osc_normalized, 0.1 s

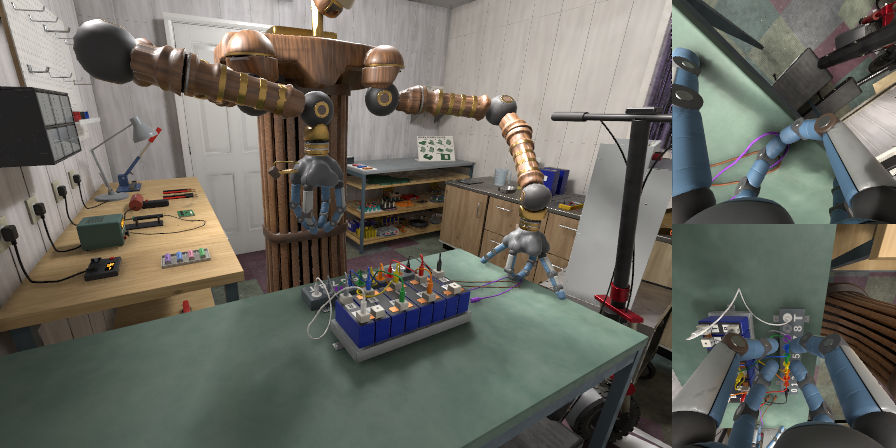R 449 -184 248, 1 0 -100, -71 70 -1, 31, tips 0 -25 179, 25 0 179, 0 25 179, -25 0 179. L 593 482 2, 0 1 -100, -3 100 0, 0, tips 0 6 164, 137 0 165, 0 -9 164, -136 0 166. Base. Camera 1189 -501 529, -84 42 -33, 45 90 1

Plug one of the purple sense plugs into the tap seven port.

[0.000, 0.000, 0.000, 0.000, 0.000, 0.000, 0.69, 0.000, 0.000, 0.000, 0.000, 0.000, 0.000, 0.000, 0.000, 0.000, 0.000, 0.000, 0.000, 0.000, 0.000, 0.000, 0.000, 0.000, 0.000, 1.00, 0.000, 0.000, 0.000, 0.000, 0.000, 0.000, 0.000, 0.000, 0.000, 0.009, 0.000, 0.000, 0.000, 0.000, 0.000]
